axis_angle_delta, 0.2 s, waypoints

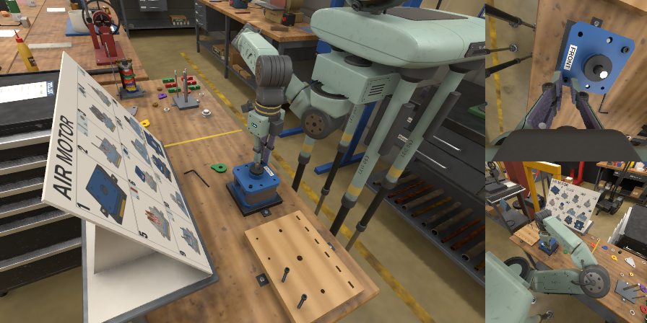R 485 46 82, 0 0 -100, 96 26 0, 14. Base. Camera 812 504 524, -39 -66 -64, -89 46 7

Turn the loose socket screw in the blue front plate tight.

position: 0.0 0.3 -0.1; rotation: 0.00 0.00 1.00 28.2
base: 0.0 0.0 0.0
